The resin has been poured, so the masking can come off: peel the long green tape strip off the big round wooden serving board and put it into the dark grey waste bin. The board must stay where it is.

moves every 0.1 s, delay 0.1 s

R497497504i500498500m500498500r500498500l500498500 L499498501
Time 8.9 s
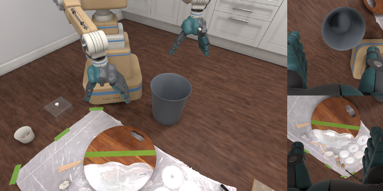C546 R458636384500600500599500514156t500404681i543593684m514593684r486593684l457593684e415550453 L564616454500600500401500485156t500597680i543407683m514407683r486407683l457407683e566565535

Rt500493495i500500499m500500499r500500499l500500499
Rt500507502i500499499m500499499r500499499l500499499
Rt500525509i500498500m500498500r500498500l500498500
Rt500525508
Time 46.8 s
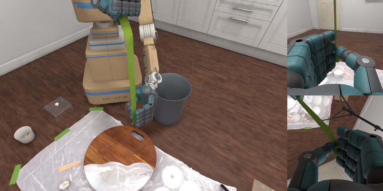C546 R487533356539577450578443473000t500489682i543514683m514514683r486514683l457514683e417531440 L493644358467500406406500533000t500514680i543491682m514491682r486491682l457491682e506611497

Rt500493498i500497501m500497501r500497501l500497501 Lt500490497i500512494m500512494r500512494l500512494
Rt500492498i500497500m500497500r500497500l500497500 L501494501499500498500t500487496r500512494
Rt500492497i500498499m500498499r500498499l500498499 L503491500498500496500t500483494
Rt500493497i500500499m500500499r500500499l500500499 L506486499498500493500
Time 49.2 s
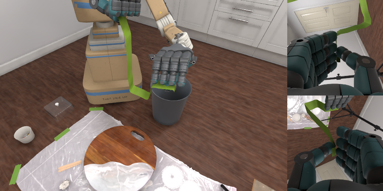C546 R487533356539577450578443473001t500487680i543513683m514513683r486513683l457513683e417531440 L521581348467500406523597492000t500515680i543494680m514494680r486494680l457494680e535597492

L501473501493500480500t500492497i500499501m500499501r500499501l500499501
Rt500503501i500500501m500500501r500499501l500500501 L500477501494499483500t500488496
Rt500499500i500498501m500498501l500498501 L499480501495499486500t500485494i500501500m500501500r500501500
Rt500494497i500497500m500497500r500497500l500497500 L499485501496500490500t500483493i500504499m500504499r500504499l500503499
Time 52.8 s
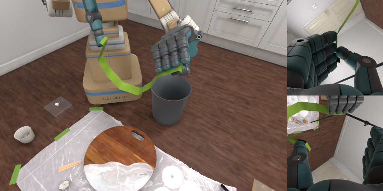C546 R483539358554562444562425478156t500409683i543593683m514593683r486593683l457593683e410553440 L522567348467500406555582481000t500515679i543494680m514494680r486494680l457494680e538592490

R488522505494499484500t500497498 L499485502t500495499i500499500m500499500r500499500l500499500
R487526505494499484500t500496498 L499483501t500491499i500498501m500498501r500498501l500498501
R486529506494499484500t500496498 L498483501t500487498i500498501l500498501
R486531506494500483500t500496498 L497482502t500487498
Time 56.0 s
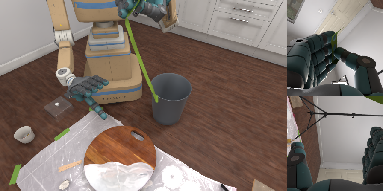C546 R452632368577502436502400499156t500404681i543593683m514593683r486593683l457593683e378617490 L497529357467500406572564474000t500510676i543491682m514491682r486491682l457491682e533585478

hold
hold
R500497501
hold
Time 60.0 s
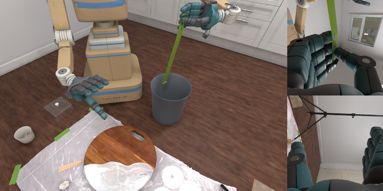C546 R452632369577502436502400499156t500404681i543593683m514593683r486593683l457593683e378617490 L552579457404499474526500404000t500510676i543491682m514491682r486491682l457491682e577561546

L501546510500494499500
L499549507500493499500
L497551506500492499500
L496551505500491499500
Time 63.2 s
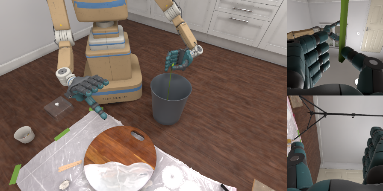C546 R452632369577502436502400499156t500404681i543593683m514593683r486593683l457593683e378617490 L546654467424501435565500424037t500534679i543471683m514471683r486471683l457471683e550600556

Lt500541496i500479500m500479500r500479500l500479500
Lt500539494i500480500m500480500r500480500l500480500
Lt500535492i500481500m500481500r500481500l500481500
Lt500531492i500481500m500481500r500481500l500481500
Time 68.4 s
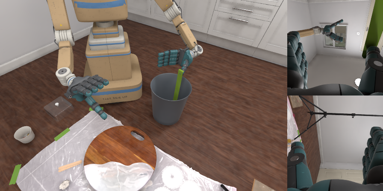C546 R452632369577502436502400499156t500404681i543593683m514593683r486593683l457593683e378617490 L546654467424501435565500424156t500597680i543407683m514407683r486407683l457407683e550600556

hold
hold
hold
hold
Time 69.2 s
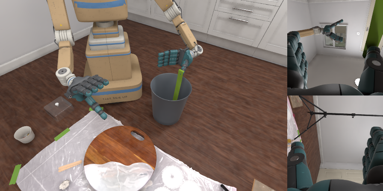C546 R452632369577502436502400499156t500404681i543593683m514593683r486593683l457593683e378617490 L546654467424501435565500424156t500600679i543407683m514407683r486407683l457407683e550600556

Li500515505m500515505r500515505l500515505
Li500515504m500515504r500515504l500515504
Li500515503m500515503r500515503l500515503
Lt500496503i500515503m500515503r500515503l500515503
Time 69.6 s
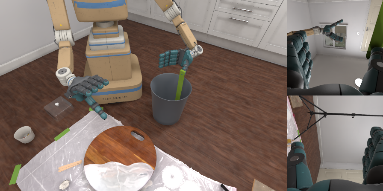C546 R452632369577502436502400499156t500404681i543593683m514593683r486593683l457593683e378617490 L546654467424501435565500424156t500606675i543423688m514423688r486423688l457423688e550600556

Lt500498500i500515502m500515502r500515502l500515502
Lt500501499i500515502m500515502r500515502l500515502
Lt500502497i500515501m500515501r500515501l500515501
Li500515501m500515501r500515501l500515501
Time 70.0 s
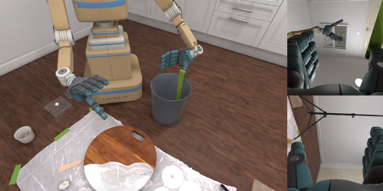C546 R452632369577502436502400499156t500404681i543593683m514593683r486593683l457593683e378617490 L546654467424501435565500424137t500605675i543441691m514441691r486441691l457441691e550600556

Li500515500m500515500r500515500l500515500
Lt500501499i500515499m500515499r500515499l500515499
Li500515499m500515499r500515499l500515499
Lt500483508i500494498m500494498r500494498l500494498
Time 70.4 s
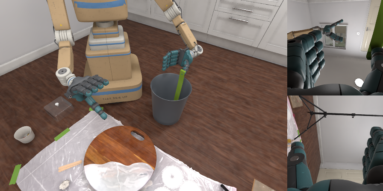C546 R452632369577502436502400499156t500404681i543593683m514593683r486593683l457593683e378617490 L546654467424501435565500424118t500606674i543462691m514462691r486462691l457462691e550600556

Lt500485507i500515497m500515497r500515497l500515497
Lt500488506
Li500515498m500515498r500515498l500515498
Lt500495500i500515496m500515496r500515496l500515496
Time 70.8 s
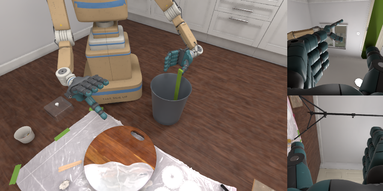C546 R452632369577502436502400499156t500404681i543593683m514593683r486593683l457593683e378617490 L546654467424501435565500424095t500594680i543473688m514473688r486473688l457473688e550600556

Lt500494501i500514496m500514496r500514496l500514496
Lt500495500i500514495m500514495r500514495l500514495
Li500514495m500514495r500514495l500514495
Lt500499500i500514494m500514494r500514494l500514494
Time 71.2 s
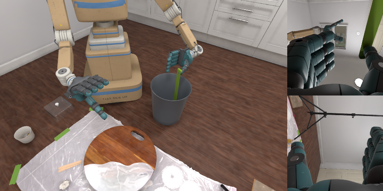C546 R452632369577502436502400499156t500404681i543593683m514593683r486593683l457593683e378617490 L546654467424501435565500424073t500588681i543489683m514489683r486489683l457489683e550600556

Li500513494m500513494r500513494l500513494
Li500513493m500513493r500513493l500513493
Li500513493m500513493r500513493l500513493
Li500512492m500512492r500512492l500512492
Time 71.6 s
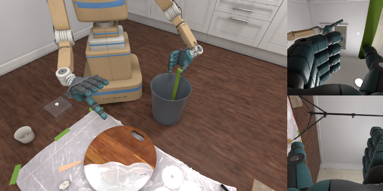C546 R452632369577502436502400499156t500404681i543593683m514593683r486593683l457593683e378617490 L546654467424501435565500424056t500587680i543505676m514505676r486505676l457505676e550600556

Li500512492m500512492r500512492l500512492
Li500509493m500509493r500509493l500509493
Lt500501500i500496499m500496499r500496499l500496499
Li500502496m500502496r500502496l500502496
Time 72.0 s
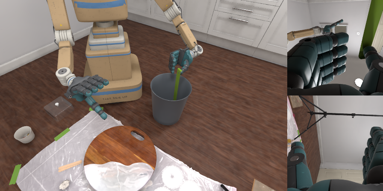C546 R452632369577502436502400499156t500404681i543593683m514593683r486593683l457593683e378617490 L546654467424501435565500424043t500588680i543518667m514518667r486518667l457518667e550600556

Lt500492500i500505494m500505494r500505494l500505494
Lt500489502i500508493m500508493r500508493l500508493
Li500505494m500505494r500505494l500505494
Lt500494501i500503495m500503495r500503495l500503495
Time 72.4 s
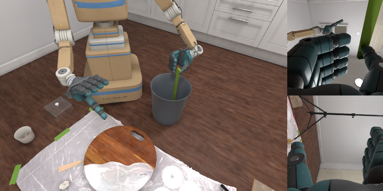C546 R452632369577502436502400499156t500404681i543593683m514593683r486593683l457593683e378617490 L546654467424501435565500424032t500580682i543522661m514522661r486522661l457522661e551600556

Li500502495m500502495r500502495l500502495
Li500502495m500502495r500502495l500502495
Li500502495m500502495r500502495l500502495
Li500502495m500502495r500502495l500502495
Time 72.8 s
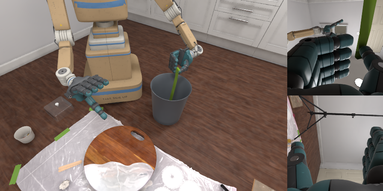C546 R452632369577502436502400499156t500404681i543593683m514593683r486593683l457593683e378617490 L546654467424501435565500424026t500577682i543525654m514525654r486525654l457525654e550600556

Li500502495m500502495r500502495l500502495
Li500502495m500502495r500502495l500502495
Li500502495m500502495r500502495l500502495
Li500502495m500502495r500502495l500502495
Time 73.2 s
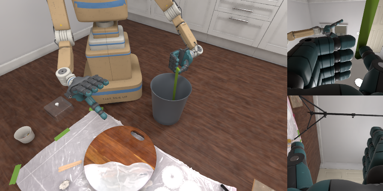C546 R452632369577502436502400499156t500404681i543593683m514593683r486593683l457593683e378617490 L546654467424501435565500424024t500577682i543527649m514527649r486527649l457527649e550600556

Li500501495m500501495r500501495l500501495
Li500501495m500501495r500501495l500501495
Li500501495m500501495r500501495l500501495
Li500501495m500501495r500501495l500501495
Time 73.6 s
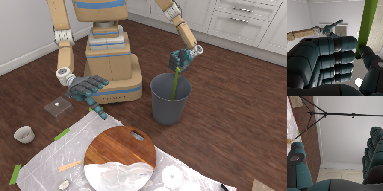C546 R452632369577502436502400499156t500404681i543593683m514593683r486593683l457593683e378617490 L546654467424501435565500424023t500577682i543529643m514529643r486529643l457529643e550600556

Li500501495m500501495r500501495l500501495
Li500501495m500501495r500501495l500501495
Li500501495m500501495r500501495l500501495
Li500500495m500500495r500500495l500500495
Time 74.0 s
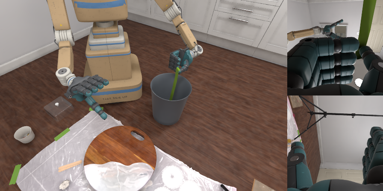C546 R452632369577502436502400499156t500404681i543593683m514593683r486593683l457593683e378617490 L546654467424501435565500424021t500577682i543530637m514530637r486530637l457530637e550600556

Li500500495m500500495r500500495l500500495
Li500500495m500500495r500500495l500500495
Li500500495m500500495r500500495l500500495
Li500500495m500500495r500500495l500500495
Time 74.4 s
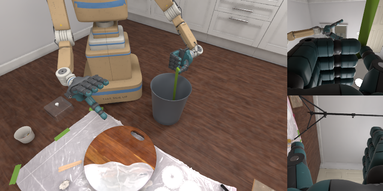C546 R452632369577502436502400499156t500404681i543593683m514593683r486593683l457593683e378617490 L546654467424501435565500424021t500577682i543530631m514530631r486530631l457530631e550600556

Li500500495m500500495r500500495l500500495
Li500500495m500500495r500500495l500500495
Li500500495m500500495r500500495l500500495
Li500500495m500500495r500500495l500500495
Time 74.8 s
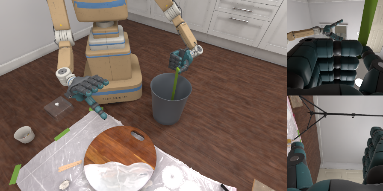C546 R452632369577502436502400499156t500404681i543593683m514593683r486593683l457593683e378617490 L546654467424501435565500424021t500577682i543530625m514530625r486530625l457530625e550600556

Li500500495m500500495r500500495l500500495
hold
hold
hold
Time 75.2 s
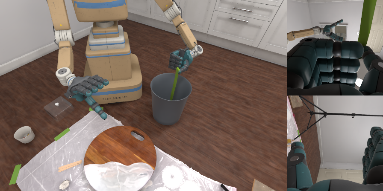C546 R452632369577502436502400499156t500404681i543593683m514593683r486593683l457593683e378617490 L546654467424501435565500424021t500577682i543530619m514530619r486530619l457530619e550600556

hold
hold
hold
hold
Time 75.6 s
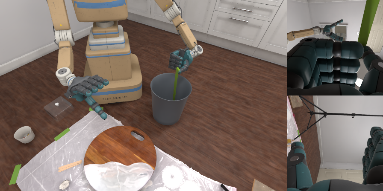C546 R452632369577502436502400499156t500404681i543593683m514593683r486593683l457593683e378617490 L546654467424501435565500424021t500577682i543530619m514530619r486530619l457530619e550600556

hold
hold
hold
hold
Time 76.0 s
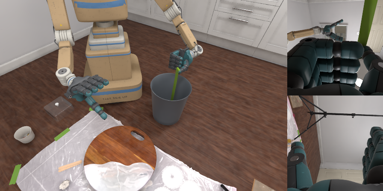C546 R452632369577502436502400499156t500404681i543593683m514593683r486593683l457593683e378617490 L546654467424501435565500424021t500577682i543530619m514530619r486530619l457530619e550600556

hold
hold
Lt500493499
Lt500487500
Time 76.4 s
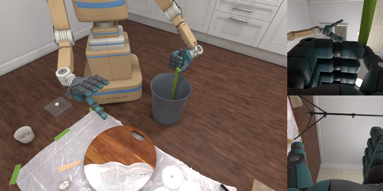C546 R452632369577502436502400499156t500404681i543593683m514593683r486593683l457593683e378617490 L546654467424501435565500424021t500577682i543530619m514530619r486530619l457530619e550600556

hold
hold
hold
hold
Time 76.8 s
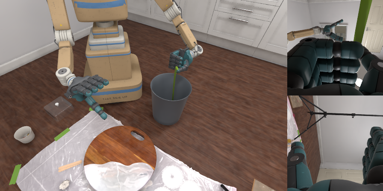C546 R452632369577502436502400499156t500404681i543593683m514593683r486593683l457593683e378617490 L546654467424501435565500424010t500566682i543530619m514530619r486530619l457530619e550600556

hold
hold
hold
hold
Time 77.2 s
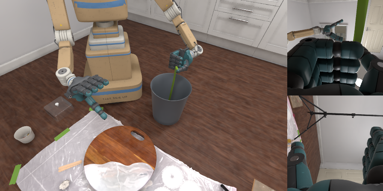C546 R452632369577502436502400499156t500404681i543593683m514593683r486593683l457593683e378617490 L546654467424501435565500424009t500565682i543530619m514530619r486530619l457530619e550600556

hold
hold
hold
hold
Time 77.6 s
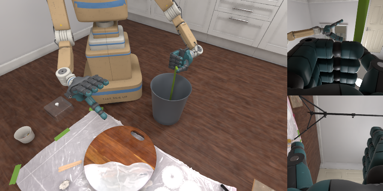C546 R452632369577502436502400499156t500404681i543593683m514593683r486593683l457593683e378617490 L546654467424501435565500424009t500565682i543530619m514530619r486530619l457530619e550600556

hold
hold
hold
hold
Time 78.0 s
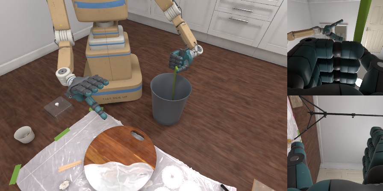C546 R452632369577502436502400499156t500404681i543593683m514593683r486593683l457593683e378617490 L546654467424501435565500424009t500565682i543530619m514530619r486530619l457530619e550600556

hold
hold
hold
hold
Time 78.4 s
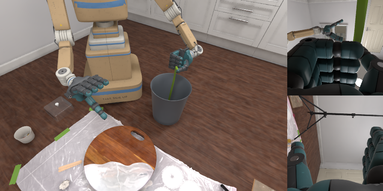C546 R452632369577502436502400499156t500404681i543593683m514593683r486593683l457593683e378617490 L546654467424501435565500424009t500565682i543530619m514530619r486530619l457530619e550600556

hold
hold
hold
hold
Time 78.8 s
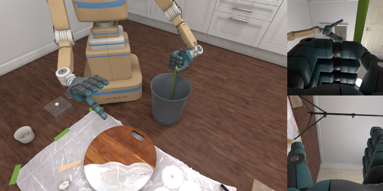C546 R452632369577502436502400499156t500404681i543593683m514593683r486593683l457593683e378617490 L546654467424501435565500424009t500565682i543530619m514530619r486530619l457530619e550600556

hold
hold
hold
hold
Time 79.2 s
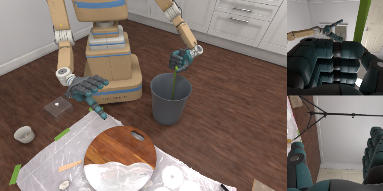C546 R452632369577502436502400499156t500404681i543593683m514593683r486593683l457593683e378617490 L546654467424501435565500424009t500565682i543530619m514530619r486530619l457530619e550600556

hold
hold
hold
hold
